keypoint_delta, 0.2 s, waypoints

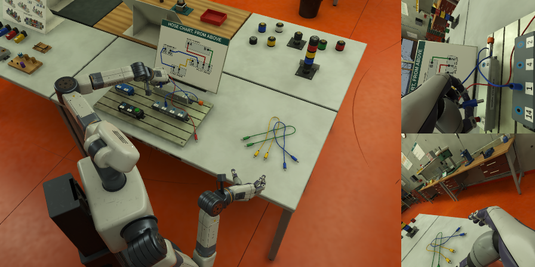R 140 1165 710, 22 38 90, 96 6 -26, 96, tips 15 -12 123, 21 106 124, 4 106 125, -13 107 122, -28 104 102. L -254 1248 1321, -16 88 44, -95 -2 -32, 2, tips 18 -34 106, 20 -57 108, 7 -45 62, -10 -43 56, -22 -42 51. Base. Camera 1400, -3 78 62, 100 4 0

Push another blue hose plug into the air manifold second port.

R500500501 L455500516494480529486480527t501492496i501510495m500501500r500501500l501501501 B500500500
